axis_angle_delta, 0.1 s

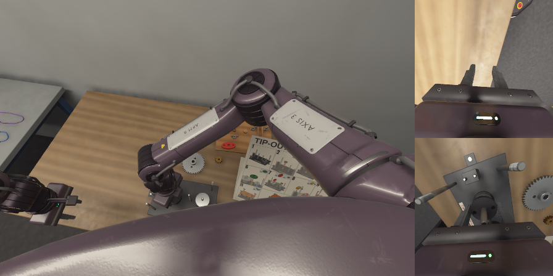R 296 89 915, 1 0 -100, 84 -54 1, 58. L 295 416 962, 0 0 -100, -97 26 0, 39. Base. Head -10 60. Camera 121 -8 1616, 49 -9 -87, -17 -98 0

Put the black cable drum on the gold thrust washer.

right position: 0.0 0.0 -0.5; rotation: -0.79 0.52 0.31 0.1; gripper: 7.3
left position: 0.0 0.0 0.0
base: 0.0 0.0 0.0
